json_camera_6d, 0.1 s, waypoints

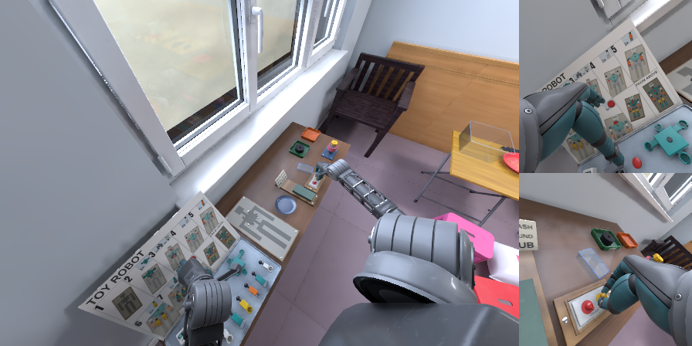R 318 21 950, 0 60 80, -2 -80 60, 2, tips 15 35 123, 16 58 126, 7 45 64, -10 43 57. L -178 322 550, 0 60 80, 82 46 -34, 96, tips 15 12 123, 21 -106 124, 4 -106 125, -13 -107 122. Base. Camera 812, 0 -60 -80
{"right": {"position": [0.318, 0.021, 0.950], "rotation": [-1.000, 0.015, -0.006, -0.016, -0.799, 0.601], "gripper": 0.002, "thumb": [0.015, 0.035, 0.123], "index": [0.016, 0.058, 0.126], "middle": [0.007, 0.045, 0.064], "ring": [-0.010, 0.043, 0.057]}, "left": {"position": [-0.178, 0.322, 0.550], "rotation": [0.570, -0.659, 0.491, 0.822, 0.456, -0.341], "gripper": 0.096, "thumb": [0.015, 0.012, 0.123], "index": [0.021, -0.106, 0.124], "middle": [0.004, -0.106, 0.125], "ring": [-0.013, -0.107, 0.122]}, "base": [0.000, 0.000, 0.000]}

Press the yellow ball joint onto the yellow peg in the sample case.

{"right": {"position": [0.320, 0.029, 0.954], "rotation": [-1.000, 0.010, -0.001, -0.009, -0.795, 0.607], "gripper": 0.000, "thumb": [0.017, 0.049, 0.119], "index": [0.019, 0.041, 0.119], "middle": [0.007, 0.045, 0.064], "ring": [-0.010, 0.043, 0.055]}, "left": {"position": [-0.178, 0.323, 0.548], "rotation": [0.569, -0.659, 0.492, 0.822, 0.456, -0.341], "gripper": 0.096, "thumb": [0.015, 0.012, 0.123], "index": [0.021, -0.106, 0.124], "middle": [0.004, -0.106, 0.125], "ring": [-0.013, -0.107, 0.122]}, "base": [0.000, 0.000, 0.000]}
